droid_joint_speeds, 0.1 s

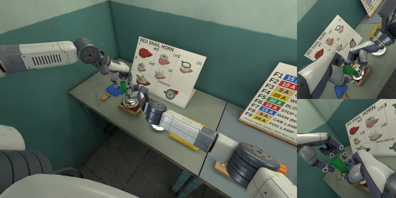R joints 54 -5 -86 73 -8 -25 145, 517 332 165, -6 95 -31, 100 6 0, 12, tips 15 27 124, 16 63 125, 7 45 63, -10 42 56, -22 41 51. L joints 111 77 -120 110 92 -43 -1, 516 336 207, -1 0 -100, -84 54 1, 24, tips 15 -19 124, 15 -74 126, 6 -43 74, -10 -40 66, -22 -39 59. Torso joints 775. Base. Head 24 48. Camera 122 32 645, 61 27 -74, 41 -91 0

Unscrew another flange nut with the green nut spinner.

[0.00, 0.00, 0.00, 0.00, 0.00, 0.00, 0.00, 1.00, 0.000, 0.000, 0.000, 0.000, 0.000, 0.000, 0.000, 0.000, 0.000, 0.000, 0.000, 0.000, 0.000, 0.000, 0.000, -0.37, -0.21, 0.36, -0.64, 1.51, -0.52, -2.52, 0.74, 0.000, 0.000, 0.000, 0.000, 0.000, 0.000, 0.000, 0.000, 0.000, 0.000, 0.000, 0.000, 0.000, 0.000, 0.000, 0.000, 0.000, 0.000, 0.00, 0.00, 0.00]
